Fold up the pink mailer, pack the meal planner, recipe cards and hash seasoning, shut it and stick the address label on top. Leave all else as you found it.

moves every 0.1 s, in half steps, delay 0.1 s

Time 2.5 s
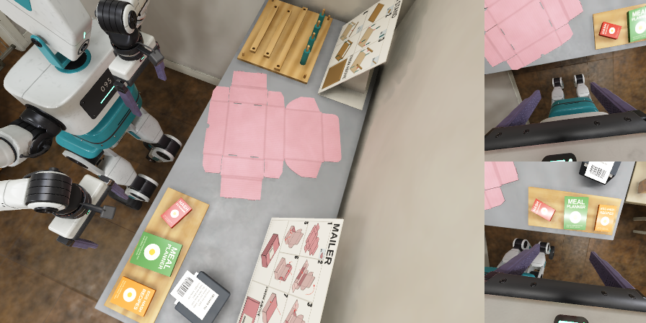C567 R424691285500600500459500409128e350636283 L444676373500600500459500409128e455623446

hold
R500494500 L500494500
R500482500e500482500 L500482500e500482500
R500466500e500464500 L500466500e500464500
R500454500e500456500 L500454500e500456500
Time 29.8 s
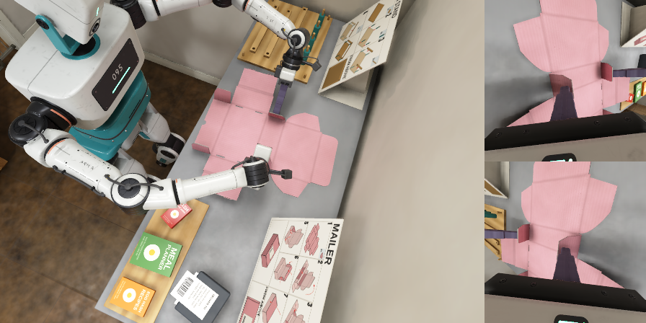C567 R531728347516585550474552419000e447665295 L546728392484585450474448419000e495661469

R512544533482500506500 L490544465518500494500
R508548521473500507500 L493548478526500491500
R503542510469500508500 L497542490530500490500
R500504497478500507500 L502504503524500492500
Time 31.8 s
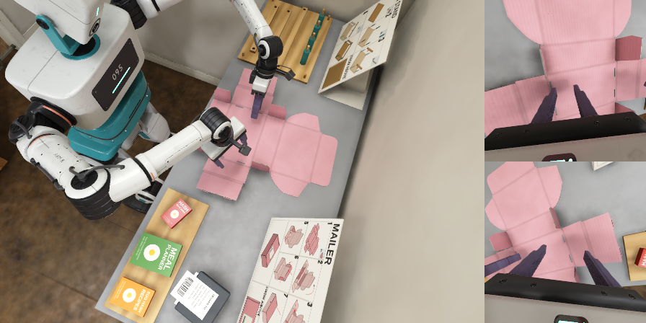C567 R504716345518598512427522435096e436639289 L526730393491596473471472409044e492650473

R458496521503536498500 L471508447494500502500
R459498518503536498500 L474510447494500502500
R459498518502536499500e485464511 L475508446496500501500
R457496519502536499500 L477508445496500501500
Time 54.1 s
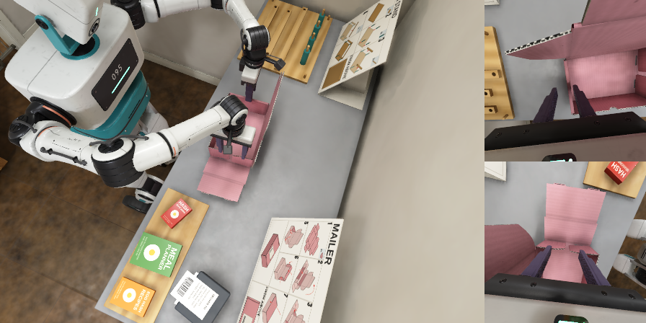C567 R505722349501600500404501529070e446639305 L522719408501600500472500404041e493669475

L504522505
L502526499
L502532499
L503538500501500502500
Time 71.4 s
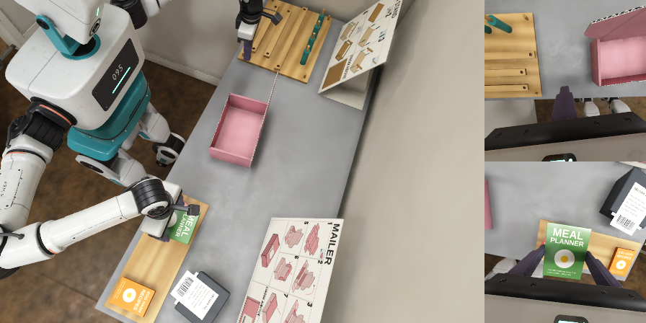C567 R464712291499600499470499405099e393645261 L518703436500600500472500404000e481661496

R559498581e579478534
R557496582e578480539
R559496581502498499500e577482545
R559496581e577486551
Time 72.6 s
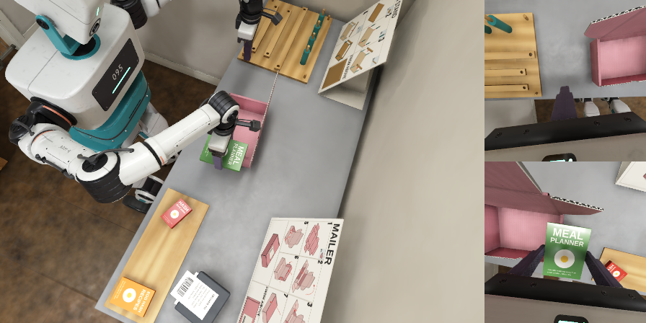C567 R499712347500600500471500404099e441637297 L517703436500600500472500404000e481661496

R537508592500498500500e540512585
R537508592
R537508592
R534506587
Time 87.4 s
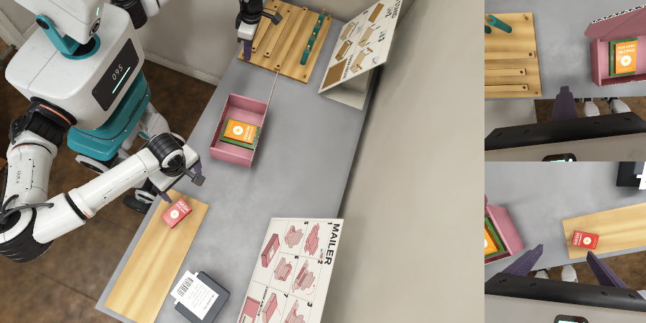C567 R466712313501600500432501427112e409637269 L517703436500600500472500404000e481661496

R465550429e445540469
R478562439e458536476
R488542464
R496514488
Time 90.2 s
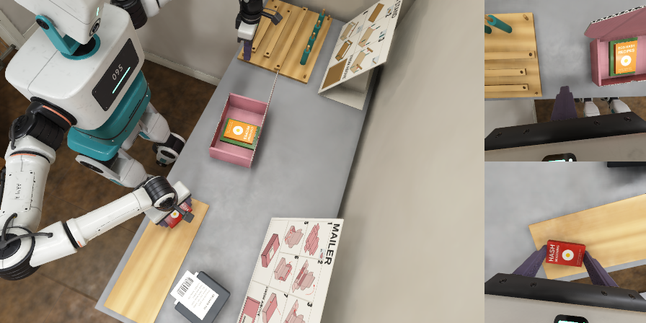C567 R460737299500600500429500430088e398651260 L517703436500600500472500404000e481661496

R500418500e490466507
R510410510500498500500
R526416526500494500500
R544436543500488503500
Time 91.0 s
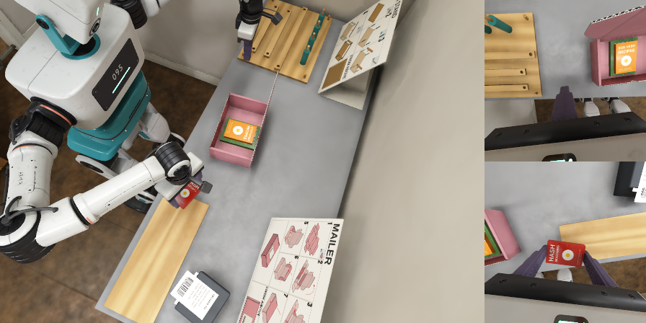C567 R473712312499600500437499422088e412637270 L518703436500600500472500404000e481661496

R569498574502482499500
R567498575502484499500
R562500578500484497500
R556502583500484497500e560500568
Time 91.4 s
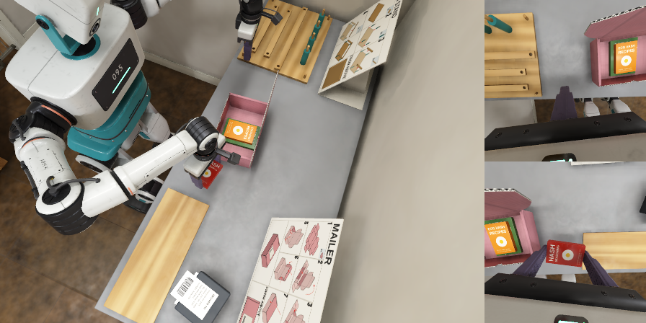C567 R488711328499600500448499415088e429637283 L518703436500600500472500404000e481661496

R550504585500484497500e556500573
R547504587500486497500
R542506591500486497500
R539508590500486500500
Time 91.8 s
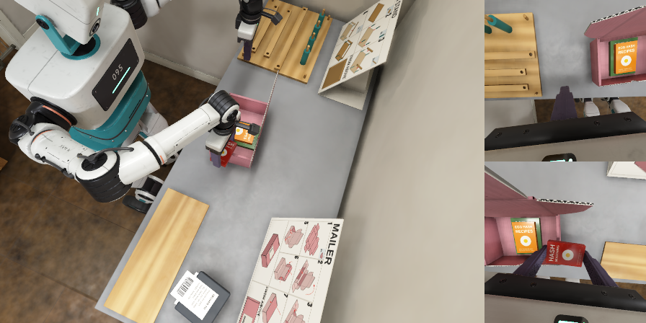C567 R499712347499600500458500409088e442637299 L517703436500600500472500404000e481661496

R537508592500486500500
R536508593500488497500
R537508592500488497500
R529506570500490497500
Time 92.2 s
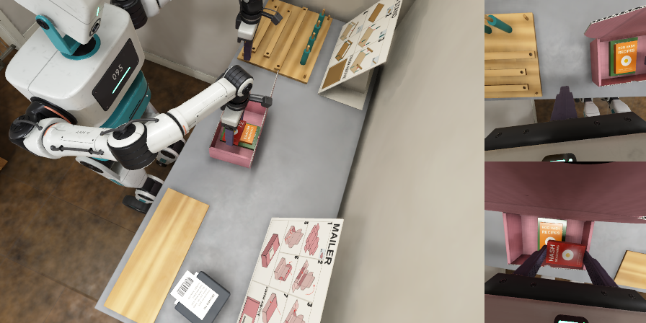C567 R508714367499600500468499405088e451642318 L518703436500600500472500404000e481661496

R515504534
R504500505
hold
hold
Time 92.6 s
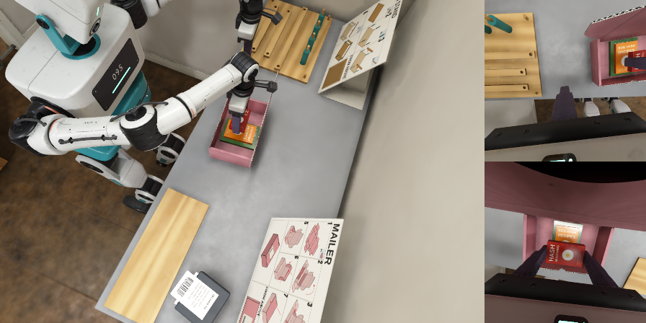C567 R511715377500600500472500404088e454645329 L517703436500600500472500404000e481661496

hold
R503528498
R506556495
R506566498e508530501
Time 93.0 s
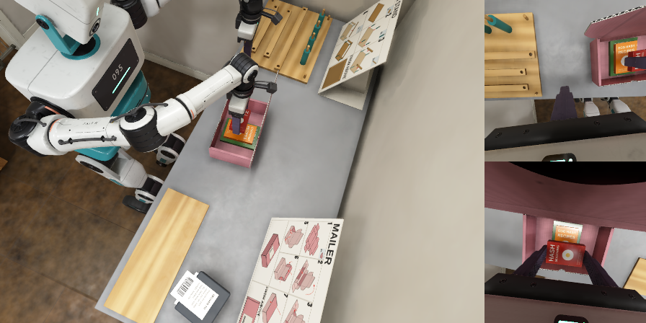C567 R512717377500600500472500404088e454646328 L517703436500600500472500404000e481661496

R503562500e506524501
R500548500e504520499
R499532498500500500514e502516496
R499516498e502508499
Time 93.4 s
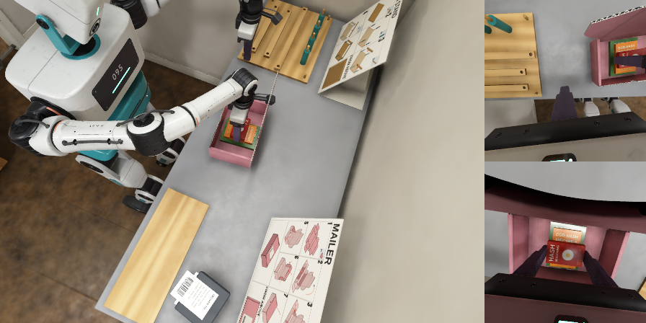C567 R512730376500600500472500404088e455652328 L517703436500600500472500404000e481661496

hold
R501500502
R500492500
R497456500
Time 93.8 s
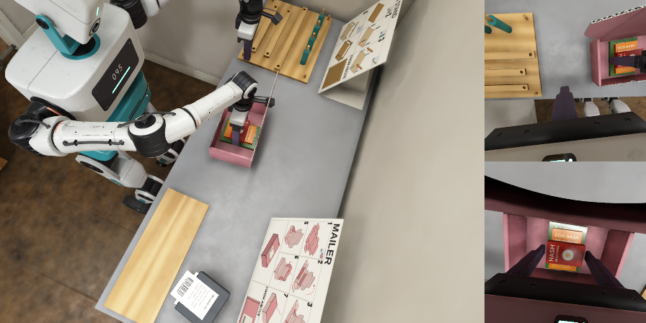C567 R512732376500600500472500404102e456653328 L517703436500600500472500404000e481661496

R493416498 L499496496
R485406483 L499482476498500497500e508480487
R478420464 L500468453498500494500e517470473
R467452435 L502460442498500494500e520462466
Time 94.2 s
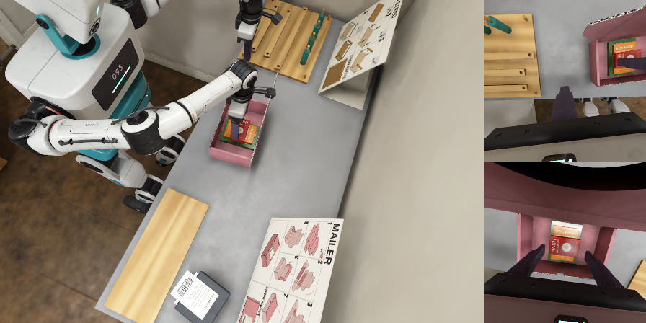C567 R511717375500600500472500404102e454645326 L517702434501600499472500404000e481659495

R461480412 L502460439498500494500e519458461
R456492403 L502458442497500492500e514454462
R459494404500500500460 L500460443497500492500e512456462
R470494408500498490460 L502460442497500492500
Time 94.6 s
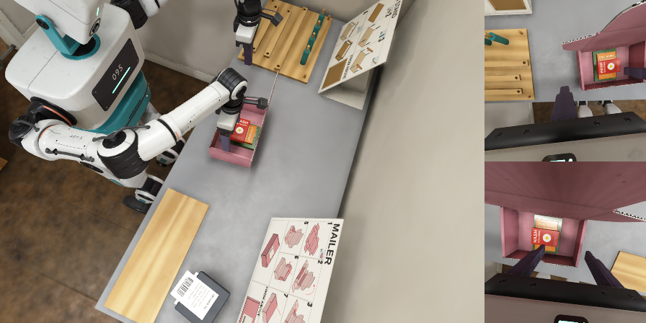C567 R503710358501600500472500404102e447638307 L518693421506600498472500404000e485650487

R482492414499496478460e436482413 L502460442498500494500e511462455
R498492432499496471500 L502460442498500494500e505454456
R512492452498496467460 L500460443497500492500
R518492464500496466460 L501460444497500492500
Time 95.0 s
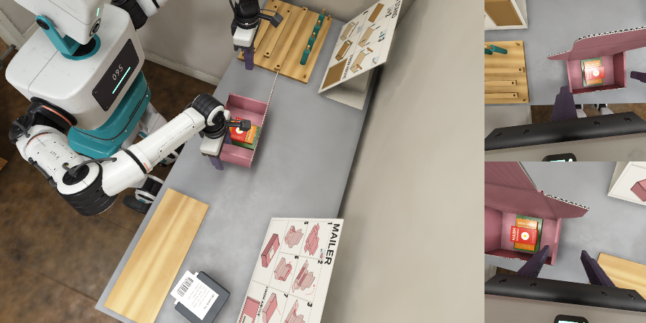C567 R499709339516599500475504403070e433635288 L518684408511599497473500404000e488641477

R520492470500494466460 L503460443497500492500
R520492470498494464460 L502460442499500491500
R520490473500496463460 L502460442500500493500e495462449
R520490473500496463460 L502460442498500494500e487454452
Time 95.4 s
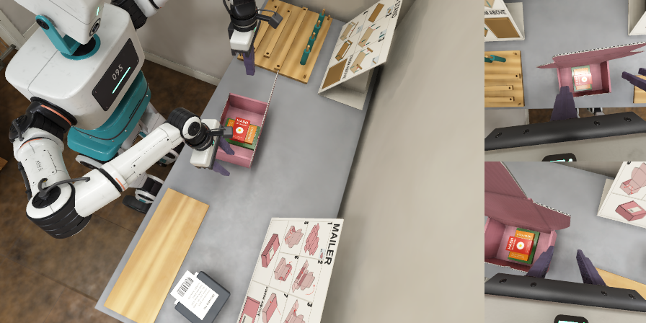C567 R503707332542591500481510402048e423635278 L518675395517598496473500404000e489635466

R519490471498494464474 L502460442497500492500e489462451
R522490472498494464500 L505460442497502492500e491472447
R530488473500496463500 L512464442497500492500
R550488473501496467500 L527472446498500494500
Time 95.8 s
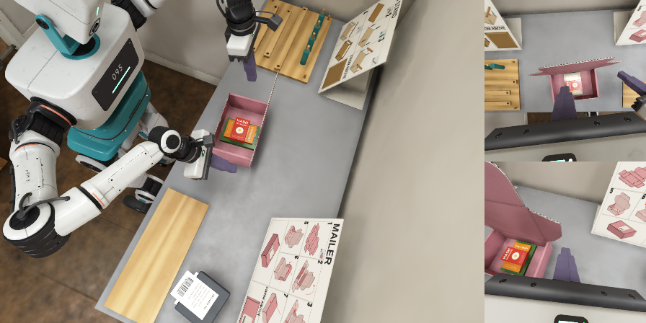C567 R507704326566575502488514402000e413640270 L519666382521598494472500404000e487626454

R574488476500496473500 L540482453498500494500
R594492483498498484500e535508514 L554496465
R596494492 L559504476
R560496498 L540506490
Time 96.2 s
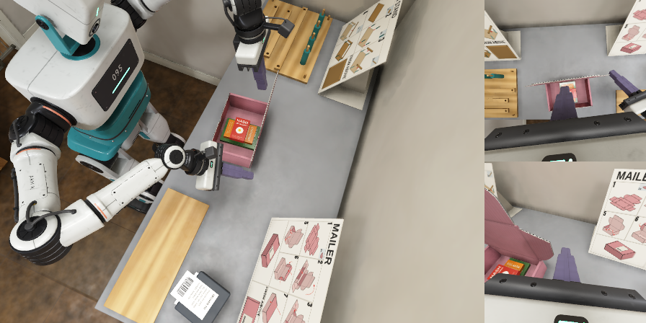C567 R522702321579561504493516401000e415645269 L527662372525597493473500404000e486625442

R520498500 L513502498
R500496500502500499500
hold
hold
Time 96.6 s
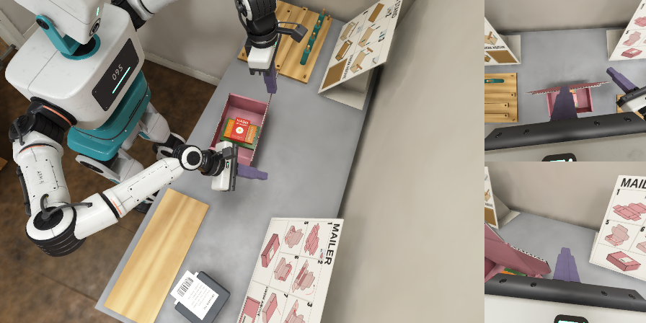C567 R530702321579561504493516401000e420645271 L532662371525597493473500404000e486626438

hold
L497514500
L496526501
L497524502
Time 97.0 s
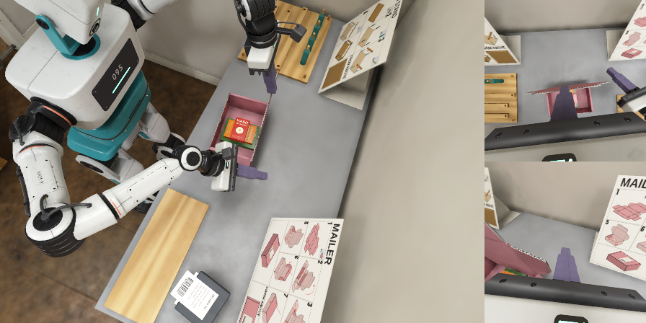C567 R530702321579561504493516401000e420645271 L532663371525596493473500404000e486626439

L497516502
R500500500 L484510505
L469506508
L460508510
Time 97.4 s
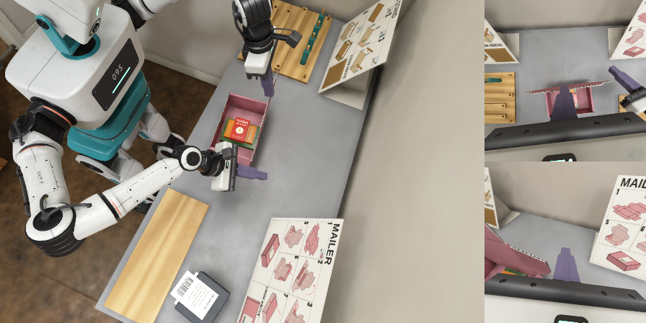C567 R530702321579561504493516401000e420645271 L530667371526596493473500404000e488628442

L458512511
L449520512
L443530514
L449542512
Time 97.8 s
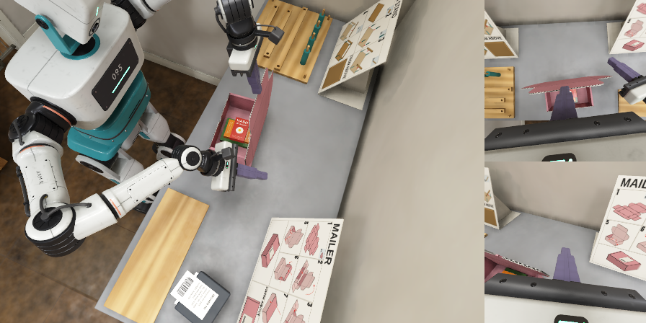C567 R530702321579561504493516401000e420645271 L521668374527596493473500404000e487627448

L461552508
L476566505e507516517
L488570501
L494564499
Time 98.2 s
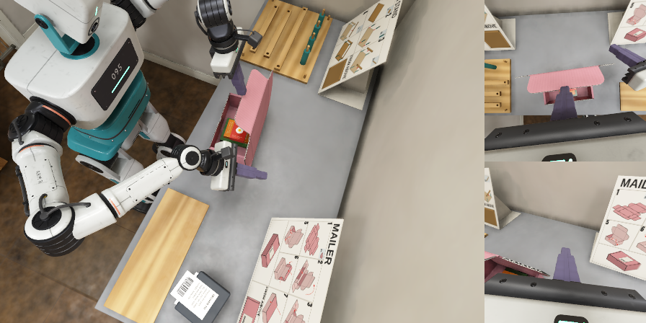C567 R530702321579561504493516401000e420645271 L511676377527596493473500404000e488629454

L502560499
L514556495
L524550492
L529538492
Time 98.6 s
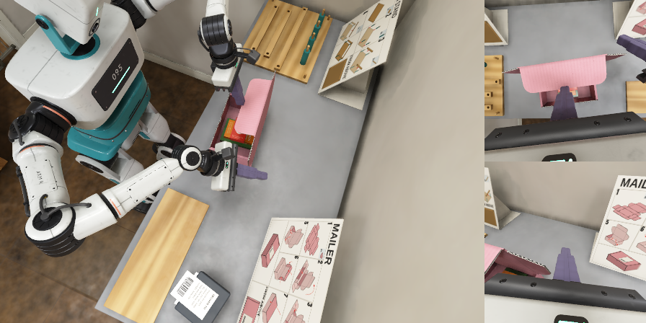C567 R530702321579561504493516401000e420645271 L512688376526596493473500404000e491634455

L521526495
L479502508
L446480527498500497500
L469486552491504487500
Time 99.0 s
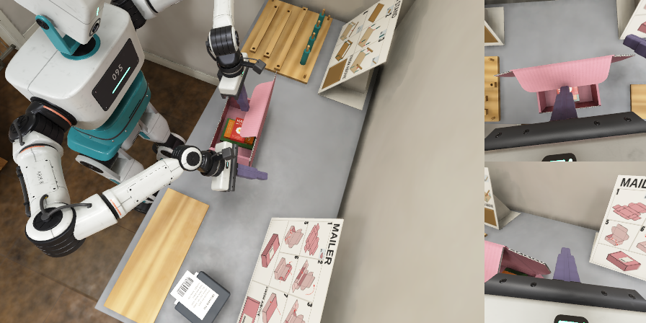C567 R530702321579561504493516401000e420645271 L514693376525597493473500404000e492636455

L513506572486506481500e480516609
L545518579483506477500
L554520577482508476500
L554522574482508476500
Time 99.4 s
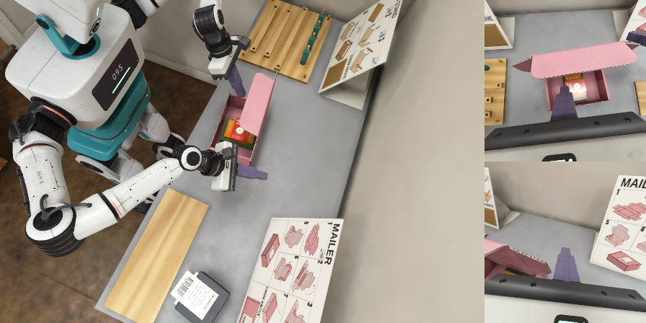C567 R530702321579561505493516401000e420645271 L514693390538591482469495405000e487639476

L556522576484506475500
L556522576484506475500
L554522574481508474500
L556520573481508474500
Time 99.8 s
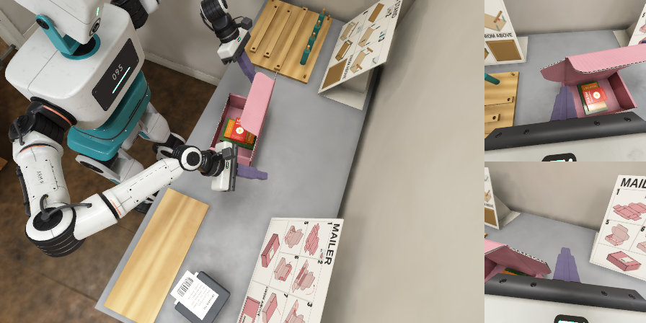C567 R530702321579561505493516401000e420645271 L526698407553579468462489408000e475654501

L561518567484506475500
L574512537487504479500
L586508506491502487500
L591502478e546486469
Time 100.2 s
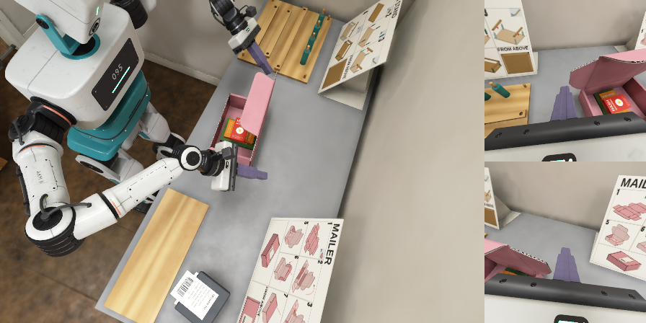C567 R530702321579561504493516401000e420645271 L540702420564563456455485412000e460664514

L582498463499500498500
L550494471
L516498488
hold
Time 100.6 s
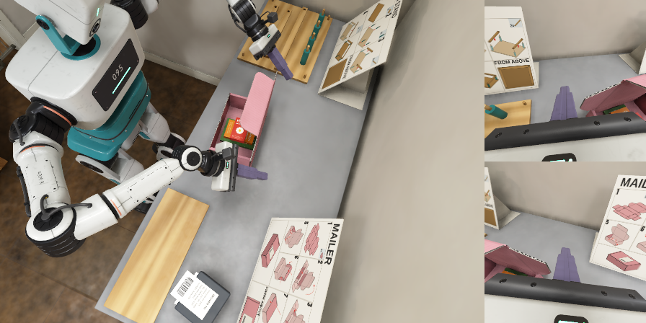C567 R530702321579561504493516402000e420645271 L557702414565561454453484413000e470661507

hold
hold
R510502510 L502500486
R517502520 L504500475
